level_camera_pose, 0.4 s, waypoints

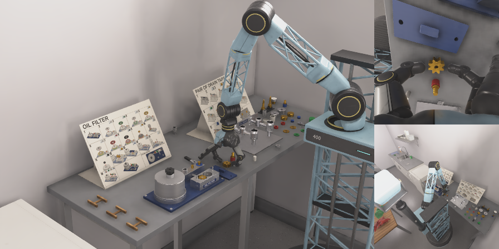R 197 1195 2201, 0 100 0, -85 1 52, 48, tips 0 -37 158, 30 124 157, 0 34 160, -30 124 157. Base. Camera 1209, 0 41 91, 100 -1 0
R549799800500600500415501552048t500500500i500500500m500500500r500500500 B500500500

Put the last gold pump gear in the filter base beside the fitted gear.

R549800800500600500415500552048m500501500
